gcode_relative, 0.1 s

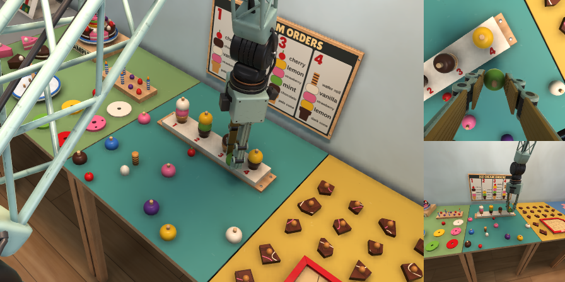R 747 119 115, -1 -1 -100, -64 -77 1, 42. Camera 62 -288 883, 60 43 -67, 64 -76 9

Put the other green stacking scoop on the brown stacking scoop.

G91 G1 X14.7 Y14.1 Z6.0 A0.0 B0.0 C0.0 S31.6
